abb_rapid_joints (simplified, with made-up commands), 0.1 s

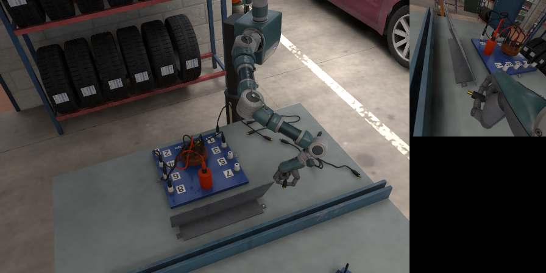R joints 71 56 -90 62 -116 105 -2, 486 -533 76, 10 -34 -94, -96 -30 0, 2, tips 18 37 105, 18 62 106, 6 45 63, -10 43 56, -22 42 51. Torso joints 811. Base. Camera 869 -1442 1283, -48 55 -68, 80 59 -9
MoveAbsJ [70.9,55.8,-90.4,62.4,-115.8,105.3,-2.3], v10, fine, tool0;
g_MoveTo 1.6;
Set_thumb [18.3,37.0,105.2];
Set_index [18.0,62.0,106.4];
Set_middle [6.3,45.1,62.9];
Set_ring [-10.5,42.5,56.0];
Set_little [-21.9,41.6,51.2];
Set_torso [811.3];
Set_base [0.0,0.0,0.0];

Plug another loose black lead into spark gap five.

MoveAbsJ [70.4,55.6,-90.2,62.1,-115.9,105.0,-2.2], v200, fine, tool0;
g_MoveTo 0.0;
Set_thumb [20.0,51.3,96.9];
Set_index [20.7,48.3,99.1];
Set_middle [6.3,44.5,62.8];
Set_ring [-10.7,42.8,55.7];
Set_little [-21.5,41.6,51.1];
Set_torso [838.8];
Set_base [-0.2,-0.1,0.0];
